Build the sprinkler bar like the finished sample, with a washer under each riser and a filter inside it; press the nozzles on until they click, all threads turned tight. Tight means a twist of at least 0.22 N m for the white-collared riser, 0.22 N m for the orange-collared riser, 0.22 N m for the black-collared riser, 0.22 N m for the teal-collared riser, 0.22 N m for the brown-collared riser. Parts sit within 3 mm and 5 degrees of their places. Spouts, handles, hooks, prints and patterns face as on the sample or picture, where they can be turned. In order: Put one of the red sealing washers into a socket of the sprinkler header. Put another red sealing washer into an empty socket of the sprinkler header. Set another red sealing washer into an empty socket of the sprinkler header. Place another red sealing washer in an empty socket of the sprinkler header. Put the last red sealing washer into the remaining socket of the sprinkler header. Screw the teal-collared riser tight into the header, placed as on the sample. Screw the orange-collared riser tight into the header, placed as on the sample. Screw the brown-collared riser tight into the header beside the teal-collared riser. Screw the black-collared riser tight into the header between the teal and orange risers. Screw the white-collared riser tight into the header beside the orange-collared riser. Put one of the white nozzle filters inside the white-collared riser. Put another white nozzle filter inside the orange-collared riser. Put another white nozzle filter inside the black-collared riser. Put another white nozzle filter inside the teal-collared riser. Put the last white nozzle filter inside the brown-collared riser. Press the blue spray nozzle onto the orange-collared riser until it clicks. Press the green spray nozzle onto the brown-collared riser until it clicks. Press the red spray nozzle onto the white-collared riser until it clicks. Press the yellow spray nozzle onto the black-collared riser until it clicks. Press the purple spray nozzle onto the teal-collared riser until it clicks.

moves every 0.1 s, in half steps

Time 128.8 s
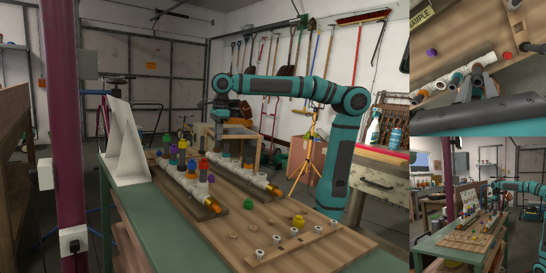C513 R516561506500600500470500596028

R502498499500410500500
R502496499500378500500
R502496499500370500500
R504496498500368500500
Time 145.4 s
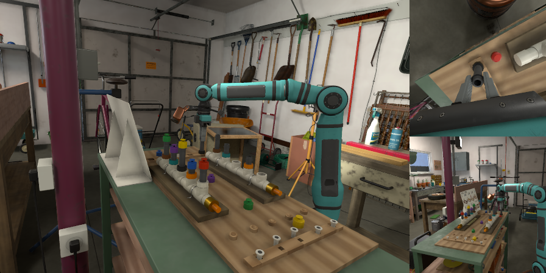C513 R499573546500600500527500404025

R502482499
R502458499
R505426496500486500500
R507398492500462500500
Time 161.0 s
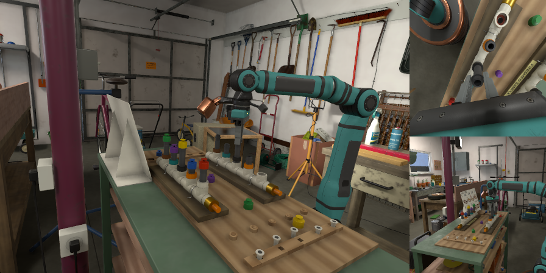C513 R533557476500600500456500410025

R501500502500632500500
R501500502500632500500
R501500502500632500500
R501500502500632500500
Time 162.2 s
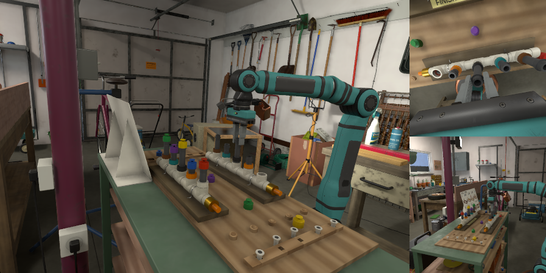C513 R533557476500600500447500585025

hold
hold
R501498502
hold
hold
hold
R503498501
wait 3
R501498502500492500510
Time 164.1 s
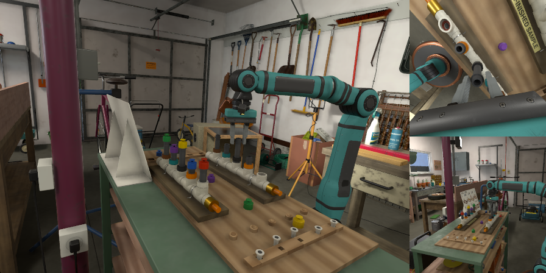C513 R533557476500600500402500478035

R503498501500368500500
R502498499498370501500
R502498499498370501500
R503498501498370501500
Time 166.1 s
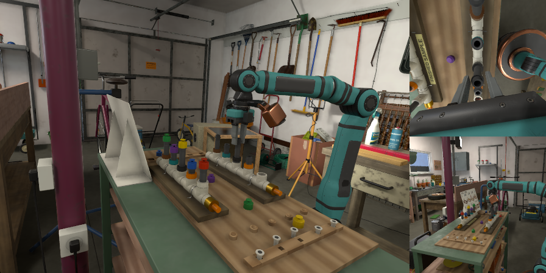C513 R533557476500600500573500568035

hold
R503498501500546500485
R502498499500590500500
R502498499500622500500
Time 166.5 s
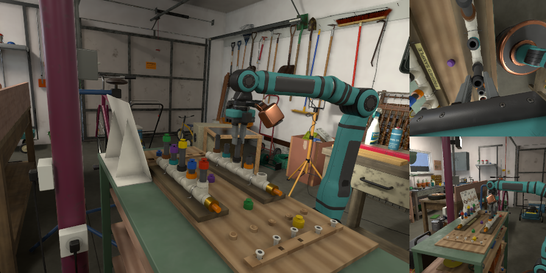C513 R533557476500600500587500549026

R503498501500630500500
R502498499500632500492
R502498499500632500500
R502500499500630500500
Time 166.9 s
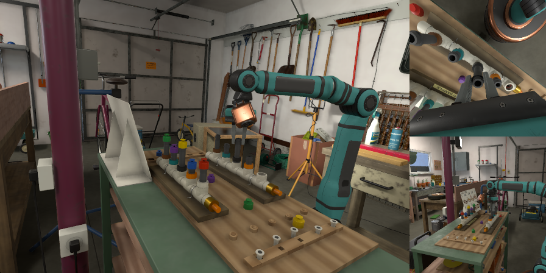C513 R533557476500600500595500470025

R502500499501630502500
R502500499501630502500
R500500500500632500500
R500500500500632500500
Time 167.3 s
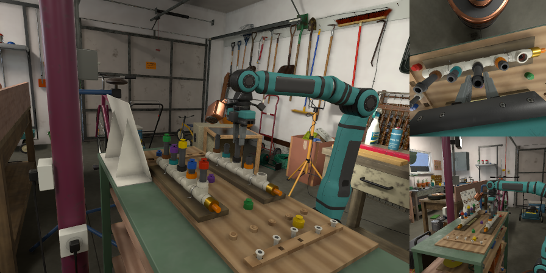C513 R534557476500600500544500410025

R500500500501630502500
R501500502501630502500
R501500502501630502500
R499498503500632500500
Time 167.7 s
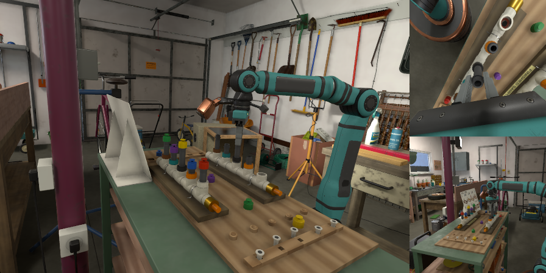C513 R534557476500600500464500407025

R499498503500630500500
R499498503500630500500
R499498503502630499500
R501498502502632499500
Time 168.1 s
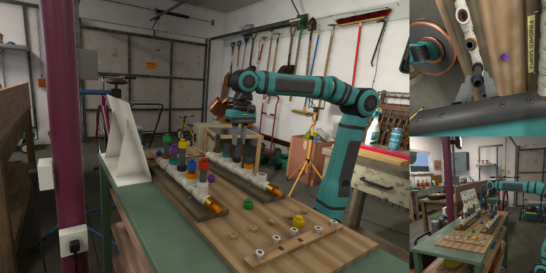C513 R533558475500600499407500462025

R502500504502632499500
R502498504502630499500
R502498504502630499500
R502498504502630499500
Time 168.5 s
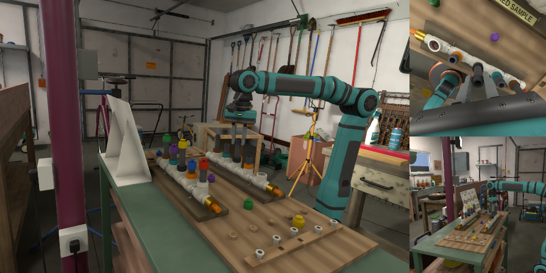C513 R533558475500600500405500532025

R502500504500624500500
R504498503500586500500
hold
R504498503
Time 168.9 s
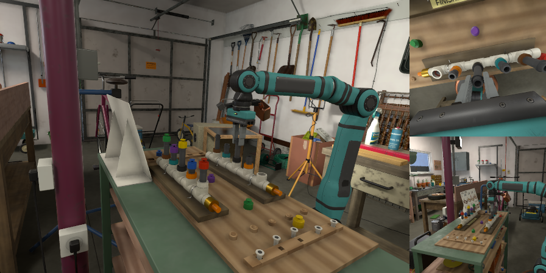C513 R533558476500600500447500585025

hold
hold
R503498501500500500500
hold
hold
hold
R503498501500500500500
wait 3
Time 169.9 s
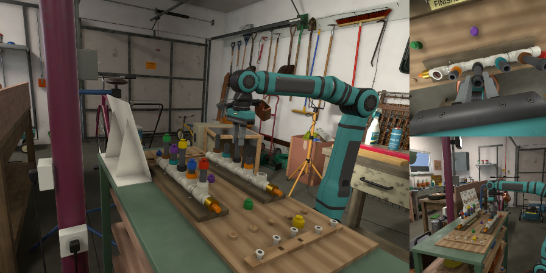C513 R533558476500600500448500585025

R503498501500456500510
R504498503500412500500
R504498503500380500500
R503498501500372500500
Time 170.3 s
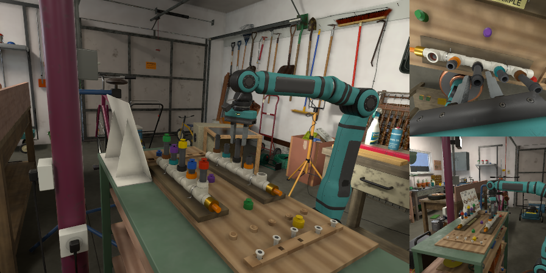C513 R533558476500600500412500548035

R503498501500370500500
R503498501500370500500
R503498501501370502500
R502498499501370502500
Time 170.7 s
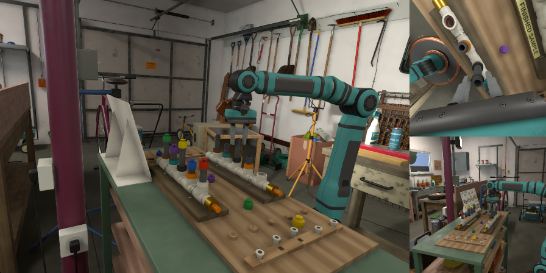C513 R533558476500600500405500468035

R502498499501370502500
R503498501500370500500
R503498501500370500500
R503496501498370501500
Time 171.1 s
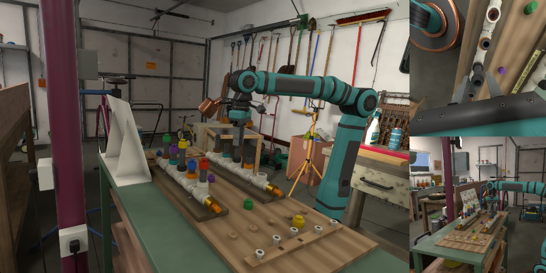C513 R533558476500600501458501409035

R503496501498370501500
R503498501498370501500
R501498502500370500500
R501498502500370500500
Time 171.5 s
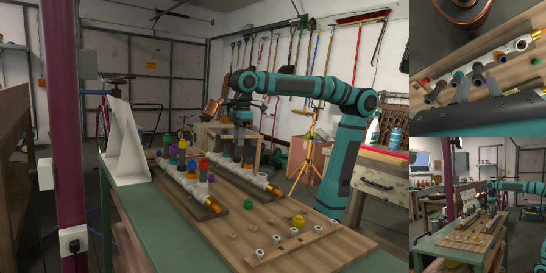C513 R533558476500600501537501407035

R501498502500370500500
R503498501499370498500
R503498501499370498500
R502498499499370498500
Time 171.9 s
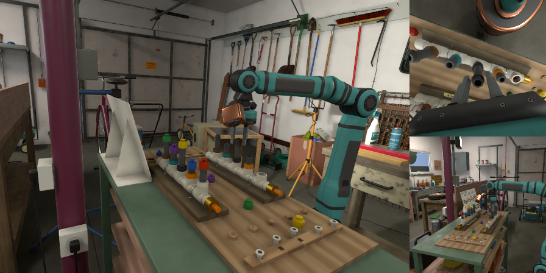C513 R533558476500600501593500464035

R502498499498370501500
R503498501498370501500
R503498501500370500500
R501498502502374499500
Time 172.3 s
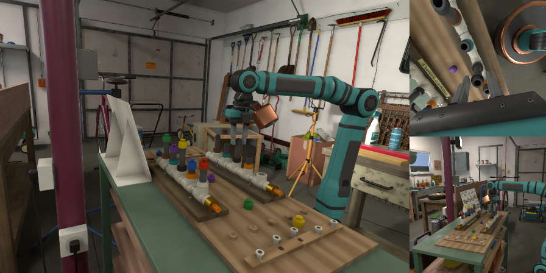C513 R533558476499600500590501543035

R500498500501410497500
hold
R503498501
R503498501500498500500
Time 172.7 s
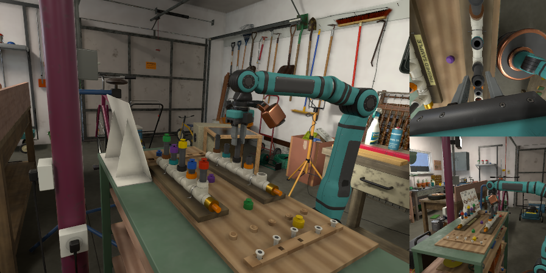C513 R533558476500600500574500567035

hold
hold
R503498501500546500485
R503498501500592500500
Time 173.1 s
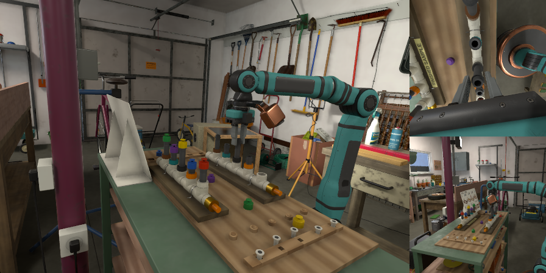C513 R533558476500600500583500556026

R503498501500622500500
R503498501501630502500
R503500501501630502500
R502500499501630502492
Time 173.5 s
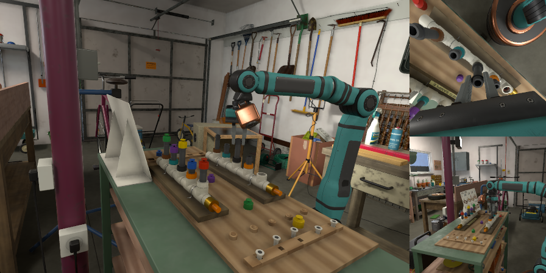C513 R533558476500600500599500490026

R502500499499630503500
R502500499499630503500
R502500499501630502500
R500500500501630502500
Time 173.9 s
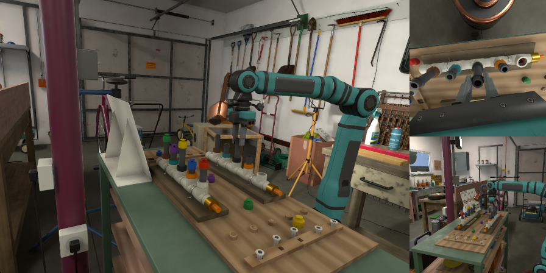C513 R533558476501600500552500415026

R501500502501630502500
R501500502501630502500
R501500502501632502500
R501500502503632501500
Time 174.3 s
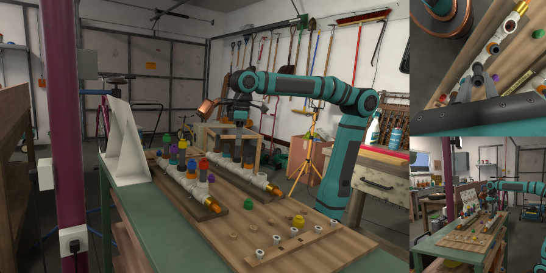C513 R533558476500600499473499404026

R501500502503630501500
R501500502502630499500
R501500502502630499500
R501500502502630499500
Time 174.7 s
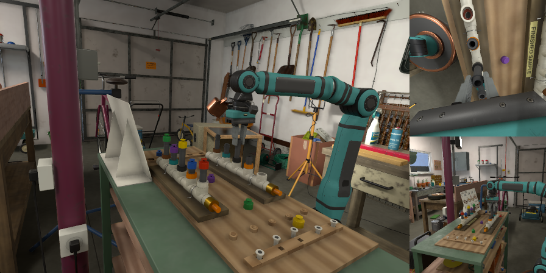C513 R533558476500600499412499453026

R501500502502630499500
R501500502502630499500
R501500502502630499500
R504500503500630500500
